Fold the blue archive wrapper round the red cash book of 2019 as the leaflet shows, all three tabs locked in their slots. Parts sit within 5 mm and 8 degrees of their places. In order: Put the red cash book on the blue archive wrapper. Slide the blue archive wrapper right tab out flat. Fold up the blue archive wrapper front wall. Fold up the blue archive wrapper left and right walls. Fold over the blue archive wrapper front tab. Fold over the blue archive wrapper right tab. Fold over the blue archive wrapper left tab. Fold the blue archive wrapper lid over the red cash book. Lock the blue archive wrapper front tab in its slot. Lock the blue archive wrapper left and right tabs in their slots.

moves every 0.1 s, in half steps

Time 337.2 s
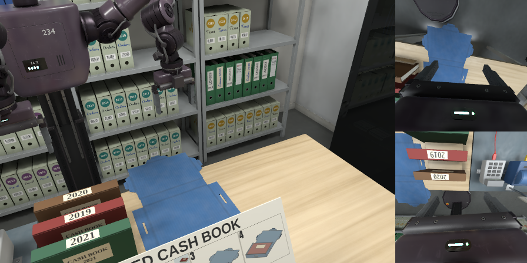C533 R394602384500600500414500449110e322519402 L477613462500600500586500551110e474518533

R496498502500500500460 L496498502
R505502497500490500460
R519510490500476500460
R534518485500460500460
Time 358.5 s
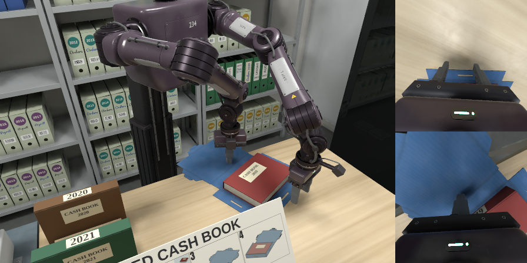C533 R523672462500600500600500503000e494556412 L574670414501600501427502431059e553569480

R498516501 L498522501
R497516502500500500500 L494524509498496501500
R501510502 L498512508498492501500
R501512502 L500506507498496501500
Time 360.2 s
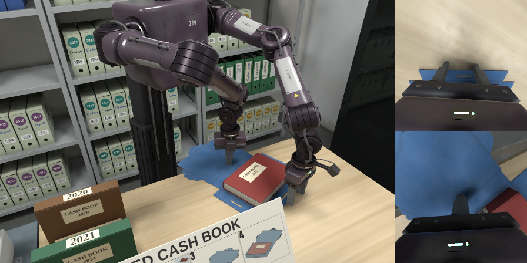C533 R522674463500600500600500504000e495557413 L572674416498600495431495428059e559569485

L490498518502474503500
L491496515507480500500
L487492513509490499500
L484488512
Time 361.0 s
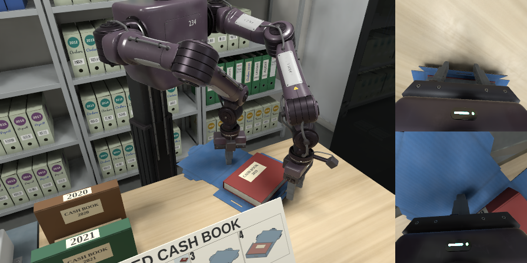C533 R522674463499600501600501504000e495557413 L570668418502600498435499424059e562565487

L464488532507510503500
L464498532505506504500
L471504525
L484502515501502502500
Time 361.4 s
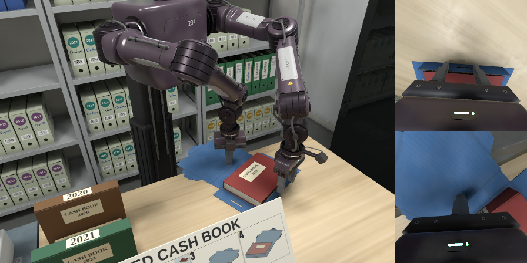C533 R522674463500600500600500504000e495557413 L564667423501600500432500427059e565563489

L492500510
hold
hold
hold
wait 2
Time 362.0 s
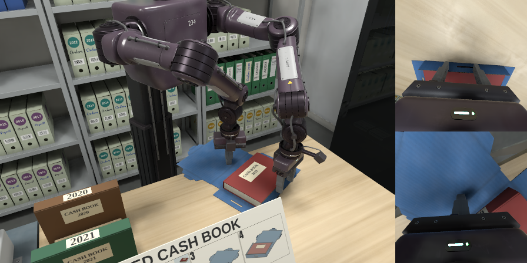C533 R522674463500600500600500504000e495557413 L564667424501600499432500427059e566563490

R502504499 L503492498
R502492499 L515478486
R496480486499506498540 L518474495500492500500
R485474465500514500540 L512480526500476500500
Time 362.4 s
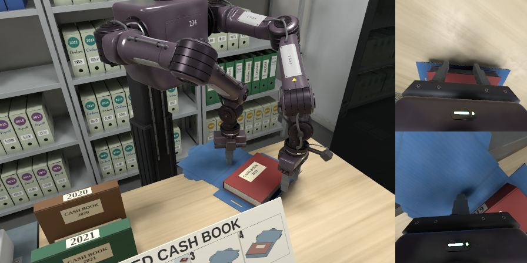C533 R522671460500600500600500501000e493556411 L567664423500600500435500424059e565561489

R474472441500524500540 L509488556502460499500
R468468419500532500540 L508490573500446500500
R466468405500536500540e422466440 L508492585501438502500
R467470403501536502536e410482441 L508494587501436502500
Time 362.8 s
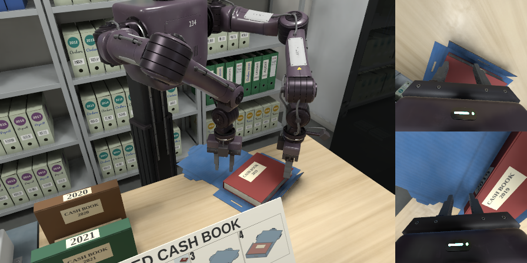C533 R516665442500600501597500477045e480549399 L569662439500600500472500404059e576561503

R470478401501536502500e406502446 L507498586502436499500
R475488397498536501500e409514453 L504500585502436499500
R481504396498536501500e422528466 L498506587503436501500
R488520399501536502500e441528478 L497510585501436502500
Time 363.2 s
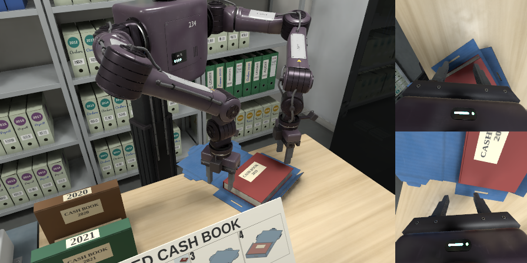C533 R511663419499600501587501451060e459552389 L570662457500600501520501402059e584563521

R491536418501534502500e466526488 L497518585501436502500
R496548456498528501500e490542495 L495524581500436500500
R498544482498518501500e500546500 L493536564502444499500
L497542533503454501500
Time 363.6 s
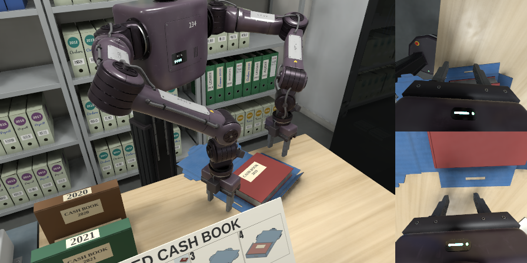C533 R510672410498600502577502436060e454560387 L569669472499600501561501421059e587568536

R500502500 L499536510500468500500
L498518504500486500500
hold
hold
hold
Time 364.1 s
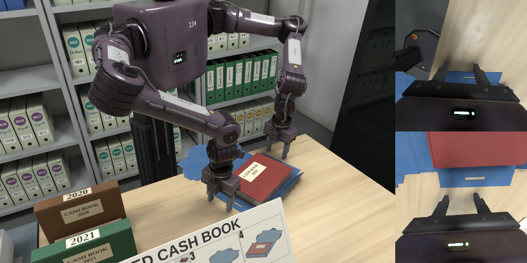C533 R511672410499600502577502436060e454560387 L569672473499600501569502427059e586571536

hold
R499500503
R500500504 L500498500
hold
hold
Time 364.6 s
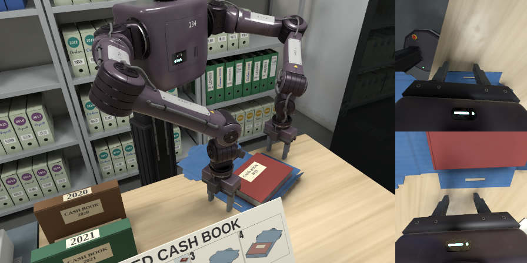C533 R511672410499600501577502436060e455560387 L569672473499600501568502427059e586571536

hold
R498500501499498498500 L497500507500498500500
R501500502 L498502511500496500500
hold
L497500502
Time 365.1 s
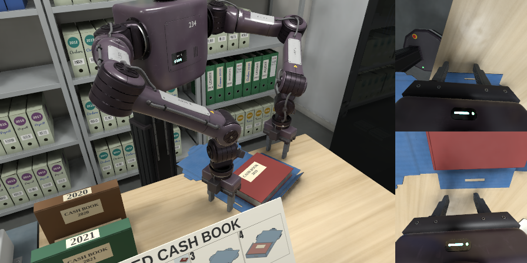C533 R511672410499600501578501437060e455560387 L569673474499600501570502428059e586571538

R499504503 L494504499
R502510506 L493510497
R505508508500498500500 L492508495500502500500
R508502509500496500500 L491502494
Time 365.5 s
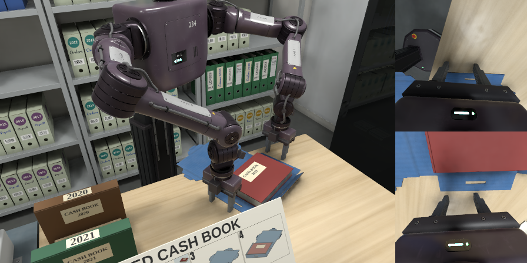C533 R512674411499600501578501437060e456561388 L568674473499600501569501428059e586572536

R511500514 L487502487500502500500
R510500512499498498500 L483502485
R509498511496500493500 L485500488495502496500
R507496512493502488500 L485498488489500493500
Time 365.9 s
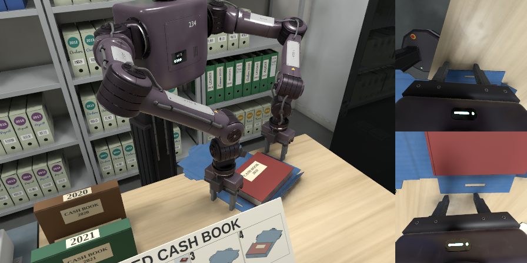C533 R513674412500600498578499438060e458562388 L568674472502600501570499428059e586572535

R509496514495516489500 L484498489491486496500e500502504
R507498515501526494500 L484500489494474502500e498502494
R505498511506524498500 L485498491499476506500
R507494512510516501500 L485496488498484508500
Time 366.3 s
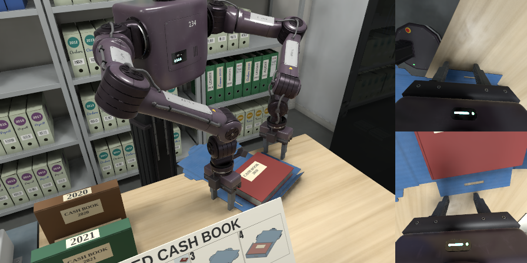C533 R513674413501600495568496427060e457562388 L567674473505600500579497439059e586572535

R510488512 L484488486497492507500
R512482516505502497500 L482482483496498505500
R515480519504498495500 L480480480496502505500
R519482523504494495500 L478482476494504506500
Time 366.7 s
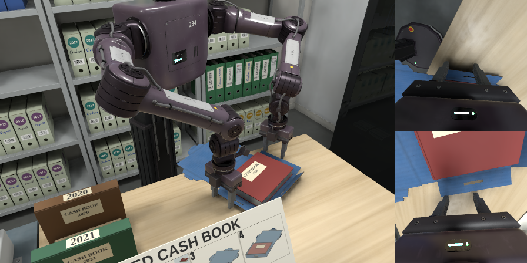C533 R513671413499600497567498426059e457561388 L567672472503600502579498439059e586571534

R525482529505490497500 L472482470494508506500
R530486533506490498500 L469486465496510505500
R529496534505494497500 L469496465496506505500
R519500523502496496500 L478502476497502502500
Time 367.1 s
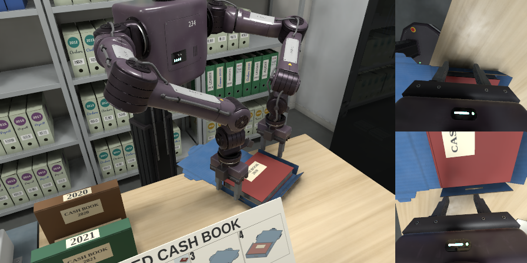C533 R518668418499600499574500432060e462560390 L562668466500600501574500433059e585571529

R511500514 L484500486498500501500
R499498503 L496498500
R479498482 L516498521
R461502468 L528502541
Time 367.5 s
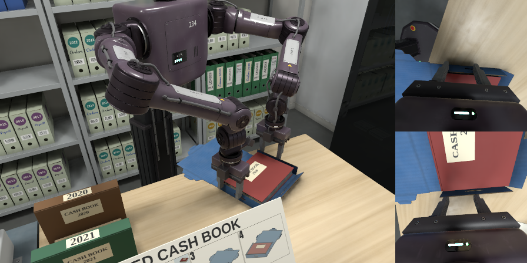C533 R518668418500600500574500433060e461561389 L562668466500600500574500433059e586571530

R451510491e468496490 L506510551
R453516520500508500500 L473516548500494500500
R475516532500542500500 L465516522500460500500e498514504
R498512527500572500500 L472512497500428500500e495516484
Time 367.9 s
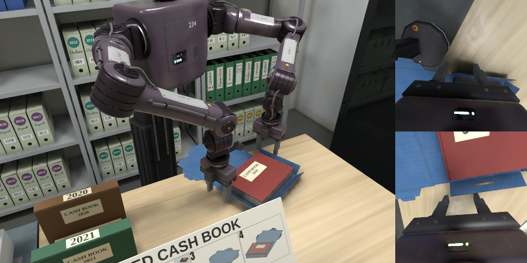C533 R510671420501600500564499423060e455562387 L560671475500600500582500443059e586572537

R513508509500552500500 L492508484500446500500
R516502492501518502500 L510502482
R519498485 L516498485500498500500
R518498484500500500500 L518498484
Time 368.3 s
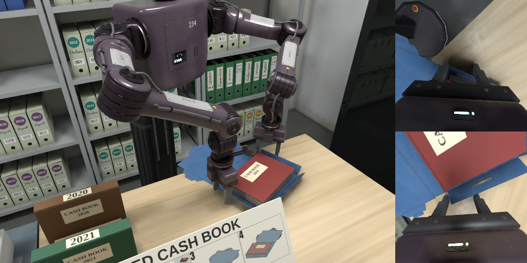C533 R513672419500600500544500410060e458564388 L560672471500600500593500464059e586574534

R526498474 L527498476
R535498466 L537498465
R539500461 L541498460
R539500461 L541498460
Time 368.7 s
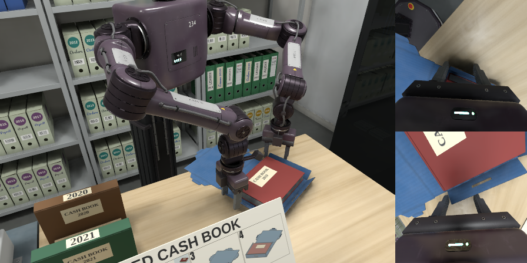C533 R520672412500600500544500410060e461564389 L568672464500600500593500464059e585574530

R539498461 L539498461
R540498463 L539498464
R539498464 L539498464
R539498464e531498516 L540498463
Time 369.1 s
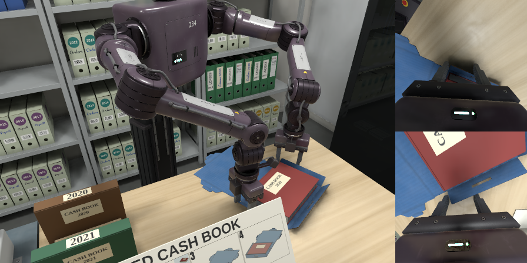C533 R529672404500600501544501410060e466565391 L577672456499600500593501464059e583574523

R540498463e535498518 L539498461
R539500461e536504520 L539500461
R538500462e537508521 L540500463
R537498465e541508524 L539498464
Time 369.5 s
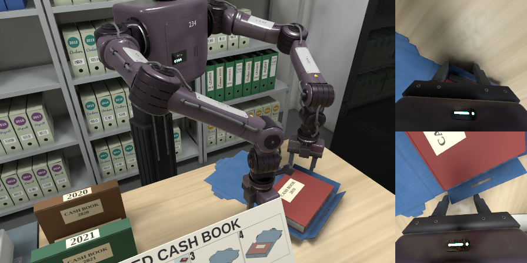C533 R537672396500600501544501410060e474565395 L585672448499600500593501464059e581573514

R530498472 L530498472
R517496482499500498460 L518496484499502498460
R499486498499494498460 L503486501499508498460
R483474511497488499460 L486472516499514498460
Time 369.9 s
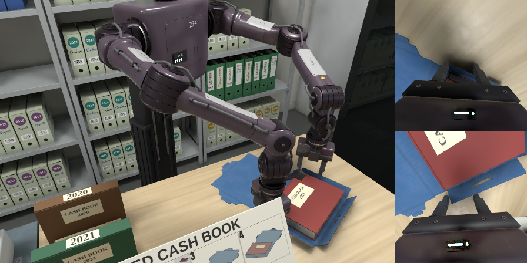C533 R543671391500600500546500411056e477565397 L591671443500600500592500461059e579572510

R478470518498490501460 L470452524499520498500
R483470525500494500460 L455440526500526500460e516464525
R486472537500484500473 L428442536501536502469e516462525
R489474550500470500500 L404454551503544501500e514458534
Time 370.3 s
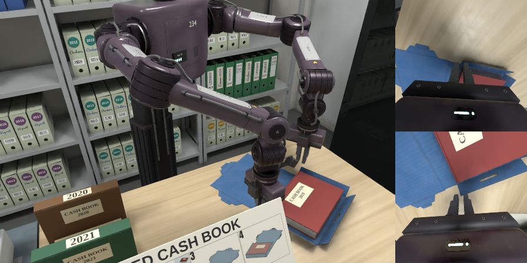C533 R539664396500600500554500416004e473560394 L581660448500600500582500443002e583565518

R494482558500458500500 L390480565500546500500e512472530
R501492561500450500500 L384504571500546500500e507494522
R503502564500446500500 L383518569501546502500e503512512
R506502562500446500500 L382520560501546502500e497512492
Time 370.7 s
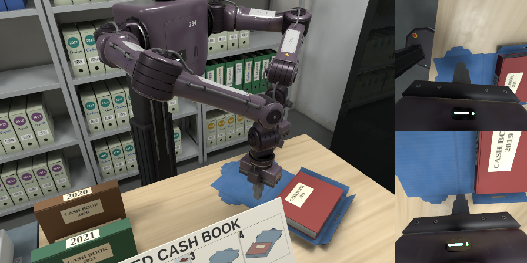C533 R539662409500600500580499441000e475557396 L556659463500600500558499418000e585562524

R506504562500446500500 L379522544501544502500
R504502562500446500500 L375522523500546500500
R501504561500446500500 L373526502502546499500
R502504560500448500500e532492525 L380530486500544500500
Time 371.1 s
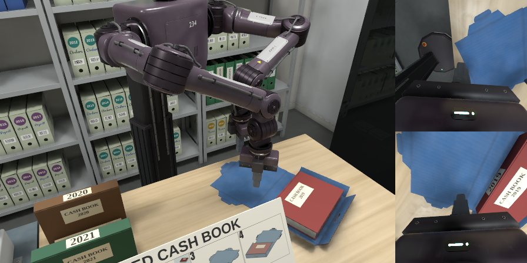C533 R540663423500600500598500478000e481555400 L529664468501600500526500403000e580567512

R504502552500456500500e529490524 L411540483500538500500
R504500540500466500500e526492522 L447546491501530502500
R503500524500482500500e515498512 L476530496
R501500509500494500500 L493510500498504501500
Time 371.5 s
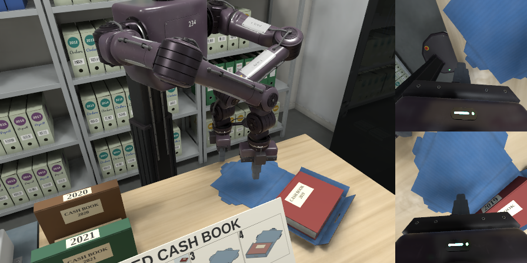C533 R542664431500600500600500504000e486553404 L516672465500600500505500400000e573573500

hold
hold
hold
hold
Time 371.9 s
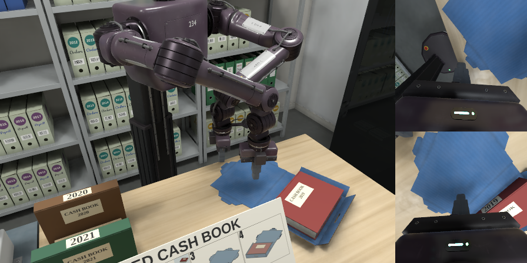C533 R541664432500600500600500504000e486554404 L516673466500600500504500400000e573574501

R496522500 L494498499500498500500
R496546500 L492496495500496500500
R496544500 L493500497
R498530501 L497502499
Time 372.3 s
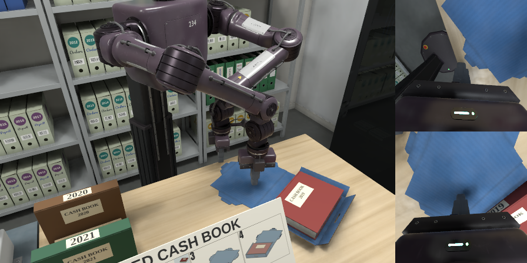C533 R541671431500600500600500504000e487558404 L515672465500600500506500400000e572574500

R498518501 L501506502
R498512501 L504510500
L507506496
L509500492
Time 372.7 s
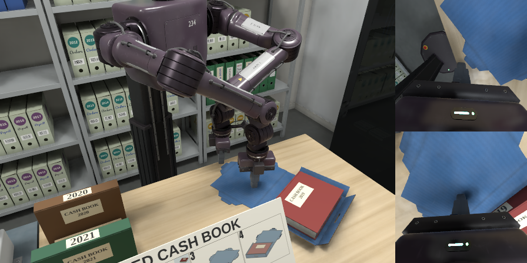C533 R541674431500600500600500504000e487560405 L516674464500600500506500400000e572575500

L507498493
L502494496
L498496501499498498500
L493500504
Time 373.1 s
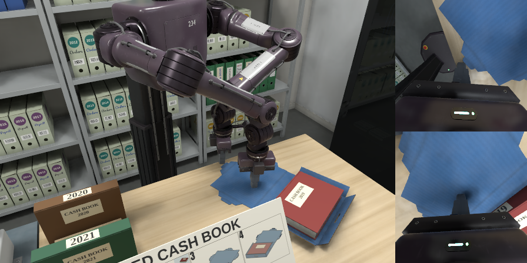C533 R541674431500600500600500504000e487560405 L516674464500600500506500400000e572574500

L495502503
L500502500
L505502497
L508500495
